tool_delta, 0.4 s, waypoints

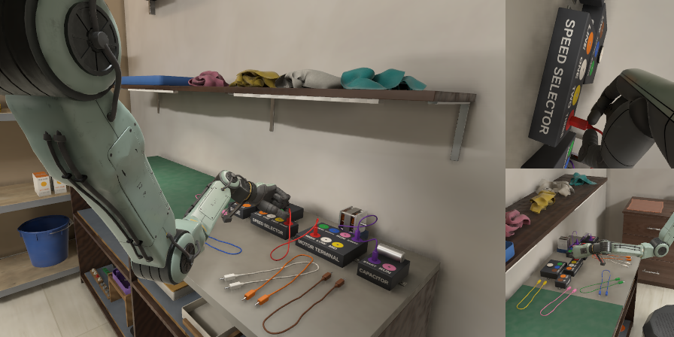R 139 395 946, 87 47 -16, 18 -1 98, 2, tips 21 42 128, 24 71 133, 8 54 76, -13 51 67. Base. Camera 468, 1 25 97, 100 -3 0

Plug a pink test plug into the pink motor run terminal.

R403464507507497512511t501493500i499508497m500499507r500497508 B500500500
